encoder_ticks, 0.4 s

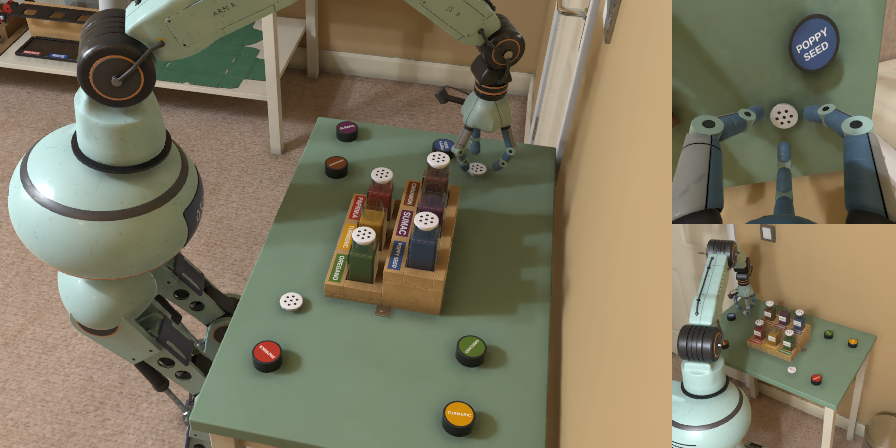R joints -10 52 70 -2 51 -21, 594 113 35, -1 0 -100, 84 54 -1, 51, tips 0 -34 146, 29 17 146, -29 17 146. Torso joints 275. Base. Camera 318 -1093 954, 0 74 -67, 100 0 0
1930,2637,2844,2025,2628,1808,51,0,-34,146,29,17,146,-29,17,146,275,0,0,2048

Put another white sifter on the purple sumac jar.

1929,2658,2843,2025,2607,1809,40,0,-28,146,24,14,146,-24,15,146,275,0,0,2048
